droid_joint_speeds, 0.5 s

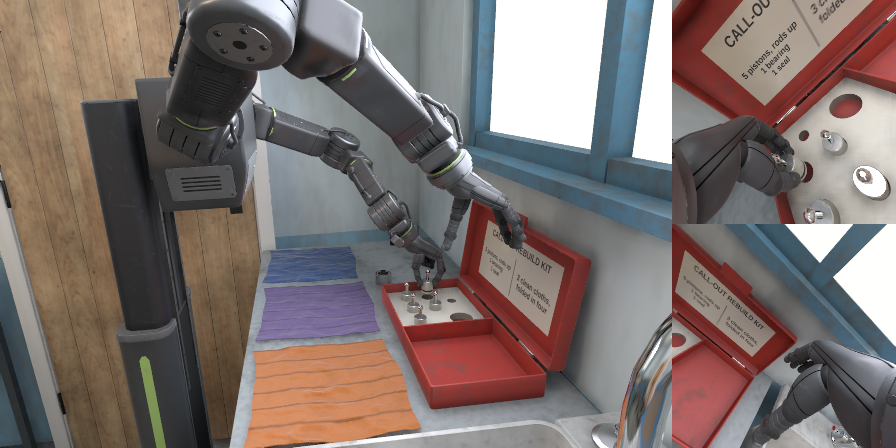R joints -33 120 18 124 61 -41 71, 485 -298 284, 0 0 -100, 100 0 0, 81, tips 13 -10 103, 18 89 104, 3 90 105, -11 90 102, -24 88 86. L joints 69 26 -107 97 26 -66 95, 513 51 65, 0 0 -100, -100 0 0, 20, tips 12 -21 105, 20 -53 106, 5 -55 105, -8 -36 47, -18 -35 43. Torso joints 816. Base. Camera 218 -917 514, 8 96 -28, 99 -10 -5

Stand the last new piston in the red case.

[0.00, 0.00, 0.00, 0.00, 0.00, 0.00, 0.00, 0.00, 0.000, 0.000, 0.000, 0.000, 0.000, 0.000, 0.000, 0.000, 0.000, 0.000, 0.000, 0.000, 0.000, 0.000, 0.000, -0.01, 0.00, 0.00, -0.01, -0.01, 0.01, 0.00, 0.94, 0.000, 0.002, 0.002, 0.000, 0.000, 0.000, 0.000, 0.000, 0.000, 0.000, 0.000, 0.000, 0.000, 0.000, 0.000, 0.000, 0.000, 0.000, 0.000]
